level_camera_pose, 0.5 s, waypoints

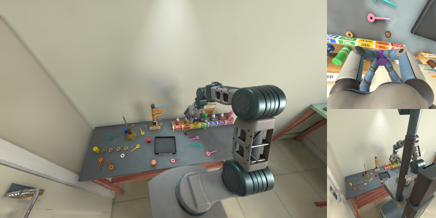R 199 653 504, -9 99 10, -88 -12 46, 21, tips 0 -20 156, 20 0 157, 0 20 157, -20 0 157. Base. Camera 788, 0 73 68, 100 0 0
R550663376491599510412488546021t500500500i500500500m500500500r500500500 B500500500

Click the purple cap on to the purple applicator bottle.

R596654388494599510418489557006t500535475i450500453m500449452r550500453
